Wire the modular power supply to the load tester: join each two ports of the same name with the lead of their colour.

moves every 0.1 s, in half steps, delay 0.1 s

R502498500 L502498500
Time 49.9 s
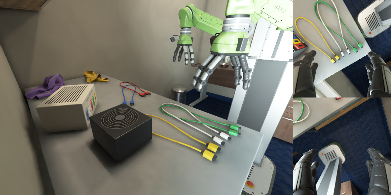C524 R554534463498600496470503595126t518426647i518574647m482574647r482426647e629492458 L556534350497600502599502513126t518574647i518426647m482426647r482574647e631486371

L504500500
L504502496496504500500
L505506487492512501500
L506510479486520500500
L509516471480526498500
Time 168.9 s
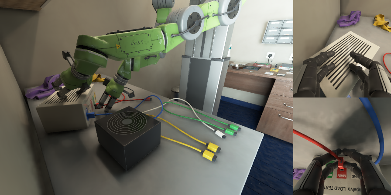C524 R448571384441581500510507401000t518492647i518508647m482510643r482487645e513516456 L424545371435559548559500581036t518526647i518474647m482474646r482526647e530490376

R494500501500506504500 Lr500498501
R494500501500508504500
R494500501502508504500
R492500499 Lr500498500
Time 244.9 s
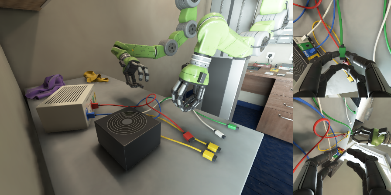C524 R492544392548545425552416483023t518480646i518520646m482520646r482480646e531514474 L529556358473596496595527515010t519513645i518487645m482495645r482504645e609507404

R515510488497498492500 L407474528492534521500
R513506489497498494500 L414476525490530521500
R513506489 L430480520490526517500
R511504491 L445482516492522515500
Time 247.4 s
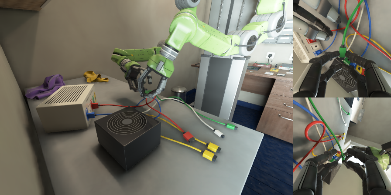C524 R496547388553538425545412487023t518480646i518520646m482520646r482480646e530515472 L498547367451587500585547475011t518514646i518487646m482495645r482505645e596506401

hold
hold
hold
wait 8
R513506491494500503500e498498498 Le496508496
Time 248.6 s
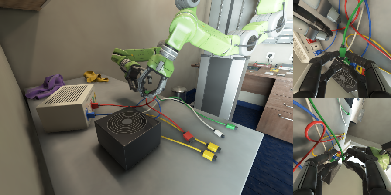C524 R496547388553538425545412487023t518480646i518520646m482520646r482480646e530515472 L498547367451587500585547475011t518514646i518487646m482495645r482505645e596506401

R522512479488500503500
R527516471490500503500
R527514469494500503500
R521510474
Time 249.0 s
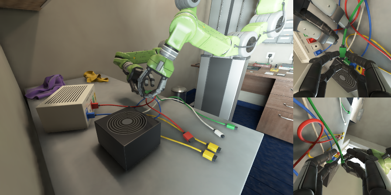C524 R499549385553535423547412492023t518480646i518520646m482520646r482480646e532515472 L498547367451587500585547475011t518514646i518487646m482495645r482505645e596507401

R514506482
R507502493
hold
hold
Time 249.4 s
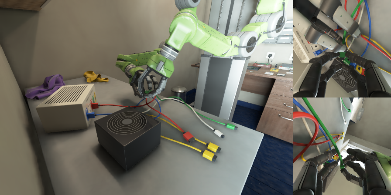C524 R502551380553535422547412493023t518480646i518520646m482520646r482480646e533516471 L498547367451587500585547475011t518514646i518487646m482495645r482505645e596507401

R502498500
Rt500508500i500490500m500490500r500509500
Rt500512500i500491501m500482493r500518493
Ri500490500m500482493r500518493
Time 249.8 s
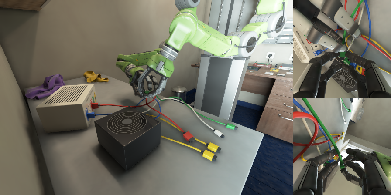C524 R502551380553535422547412493015t518484646i518515647m482515646r482484646e533516471 L498547367451587500585547475011t518514646i518487646m482495645r482505645e596507401

Rm500483492r500517492
Rm500483491r500517491
hold
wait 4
Lt500492497i500511496m500510495r500490495
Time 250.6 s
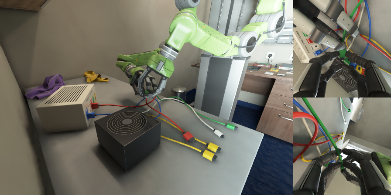C524 R502551380553535422547412493000t518492646i518508647m482509644r482491644e533516471 L498547367451587500585547475011t518514646i518487646m482495645r482505645e596507401

Lt499500500i500501500m500501500r500499500
Lt500501500i500499500m500499500r500501500
Lt500502500i500499500m500499500r500501500
Li500499499m500498499r500502499
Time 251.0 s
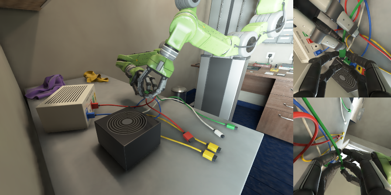C524 R502551380553535422547412493000t518492646i518508647m482509644r482491644e533516471 L498547367451587500585547475015t518515646i518485646m482493646r482507646e596507401

Lt500503500i500498500m500498500
Lt500508500i500492500m500488500r500512500
Lt501506500i500492500m500487501r500513501
Lt501502500i500495500r500511501
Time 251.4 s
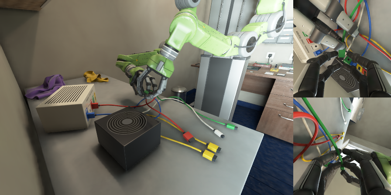C524 R502551380553535422547412493000t518492646i518508647m482509644r482491644e533516471 L498547367451587500585547475025t518521646i518480646m482486646r482513646e596507401

Li500499500
L506492501502500500500r500503500
L514478500502498500500m500499500
L520464498506492503500m500499500r500501500
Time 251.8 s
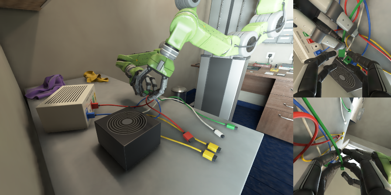C524 R502551380553535422547412493000t518492646i518508647m482509644r482491644e533516471 L498546367452587500585547476028t519522646i518477646m482479646r482521646e596507401

L523452491513482505500
L514460482523472508500
L495482472533460508500
R502500500500502504500 L480502466539454510500
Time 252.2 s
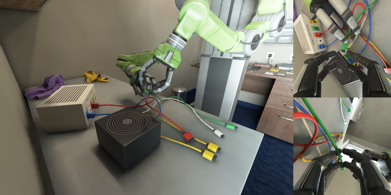C524 R502551380553534422547412493000t518492646i518508647m482509644r482491644e533516471 L501538364447585503585553496028t519522647i518477646m482478646r482522646e599505400

R504502496505506510500 L472508463543452509500
R507506493510510517500 L474512465543454509500
R511508491513516525500 L474510465543454509500
R513512491518520532500 L476510466545454509500
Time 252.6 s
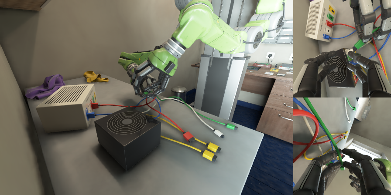C524 R503553379545543422554417486000t518492646i518508647m482509644r482491644e536517472 L495540356440580510575551541028t519521646i518478646m482478646r482522646e596503395

R515514488522522538500 L474508465547456507500
R514514484524522540500 L474510465547458505500
R514516482524522540500 L474512465547458505500
R514516484524522540500 L474514467547460505500
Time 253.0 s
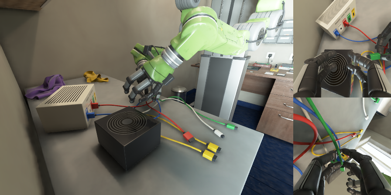C524 R505556376518564425570439464000t518492646i518508647m482509643r482491643e547519476 L489542349433572516554533578028t519521646i518478646m482478646r482522646e592500388

R514516484526520539500 L477512470543466503500
R514516484528520539500 L483514478536472502500
R514516484528520539500 L488522485528478501500
R512518485526520535500 L493526491520484502500
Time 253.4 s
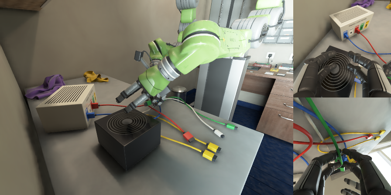C524 R506561373487578439577469444000t518492646i518508647m482509643r482491643e553519478 L484546343427566521533507594028t519521646i518478646m482478646r482522646e588498382

R508520483526518531500 L498522496510492501500
R500524480521514526500 L502520500504496502500
R492530479514510519500 L502518502
R488530481509506511500 L502518502
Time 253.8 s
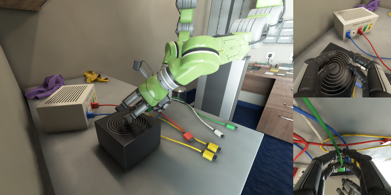C524 R506566369464582455574495433000t518492646i518508647m482509643r482491643e554518471 L483551342426563521527500596028t519521646i518478646m482478646r482522646e586498380

R489522487 L502520504
R491514493 L502526504500500498500
Lr500499501
Lm500498501
